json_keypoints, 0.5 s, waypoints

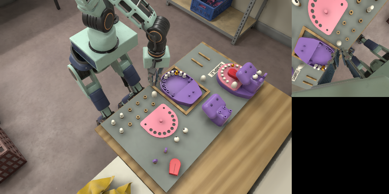R 371 4 102, 0 -1 -100, -64 -77 1, 11. Base. Camera 741 -418 865, -38 38 -85, 70 71 0
{"arm": {"points": [371.6, 4.9, 222.3, 381.5, 15.8, 102.2, 361.3, -8.3, 102.4]}, "base": [0.0, 0.0, 0.000]}

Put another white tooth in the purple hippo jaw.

{"arm": {"points": [373.8, 71.9, 202.2, 380.1, 79.4, 82.2, 367.2, 64.1, 82.2]}, "base": [-0.1, -0.1, 0.000]}
